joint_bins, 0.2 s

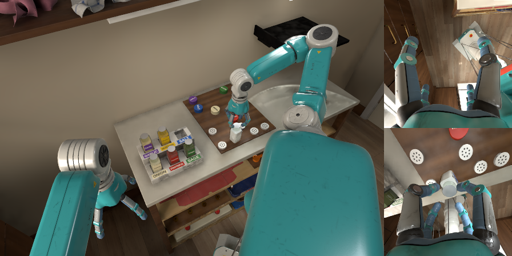R joints 69 116 -79 139 -84 68 56, 268 -429 896, 0 0 -100, -96 29 0, 47, tips 0 -30 123, 30 0 123, 0 30 123, -30 0 123. L joints 111 50 -76 93 -65 97 -22, 444 126 1088, 0 0 -100, 0 -100 0, 126, tips 0 73 123, 73 0 123, 0 -73 123, -73 0 123. Torso joints 381. Base. Camera 153 285 1659, 28 -60 -75, -93 -36 -5

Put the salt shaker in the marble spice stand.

120 125 123 128 117 119 131 94 128 128 128 128 128 128 128 128 128 128 128 128 128 128 128 128 128 128 128 255 128 128 128 128 128 128 128 128 128 128 128 128 128 128 128 128
